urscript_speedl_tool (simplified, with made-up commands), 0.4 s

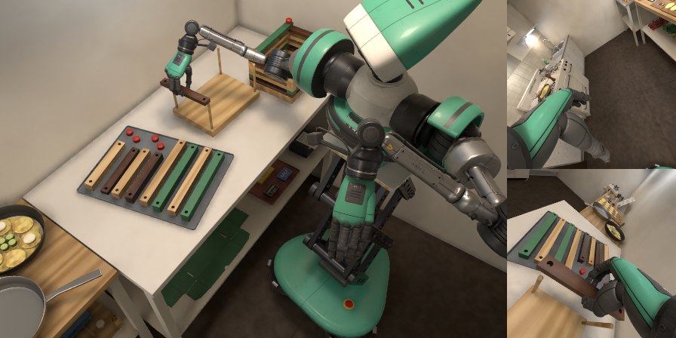R -283 1044 1238, 0 100 0, -58 0 -82, 25, tips 15 26 124, 24 66 125, 6 66 125, -10 43 56, -20 38 56. L 160 793 480, 1 100 -1, 31 0 95, 96, tips 15 12 123, 21 -106 124, 4 -106 125, -13 -107 122, -28 -104 102. Base. Camera 1244, -2 77 63, 100 3 0

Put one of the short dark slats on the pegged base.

right: speedl(in_tool([-0.003, -0.044, 0.011, 0.01, -0.05, 0.00]), a=5)
right: rq_move(229)
right: set_thumb([0.000, 0.000, 0.000])
right: set_index([0.000, 0.000, 0.000])
right: set_middle([0.000, 0.000, 0.000])
right: set_ring([0.000, 0.000, 0.000])
right: set_little([0.000, 0.000, 0.000])
left: speedl(in_tool([0.000, 0.000, 0.000, 0.00, 0.00, 0.00]), a=5)
left: rq_move(0)
left: set_thumb([0.000, 0.000, 0.000])
left: set_index([0.000, 0.000, 0.000])
left: set_middle([0.000, 0.000, 0.000])
left: set_ring([0.000, 0.000, 0.000])
left: set_little([0.000, 0.000, 0.000])
set_base([0.000, 0.000, 0.000])
